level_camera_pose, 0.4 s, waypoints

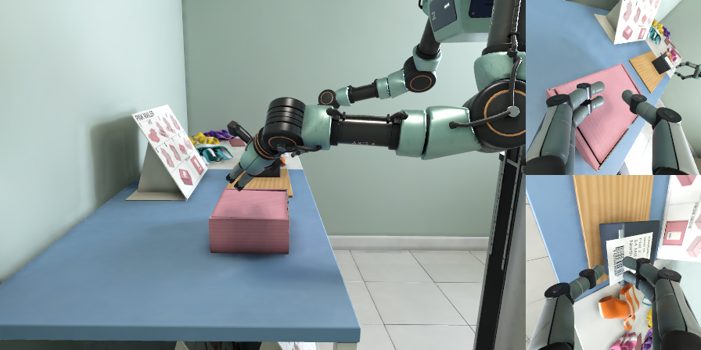R 101 273 1478, -62 79 0, -79 -62 1, 26, tips 0 -22 145, 12 21 146, -12 21 147. L -40 204 833, -33 53 78, 60 -52 61, 24, tips 0 21 145, 12 -20 147, -12 -20 146. Base. Camera 373, 0 24 97, 100 0 0
R525568619438579500421438501026t500500500i500500500m500500500 L490551458467553578560448561024t500500500i500500500m500500500 B500500500

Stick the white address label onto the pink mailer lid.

R520570619438579500421438500025t500501500i500499500m500499500 L490551458467553578560448561023
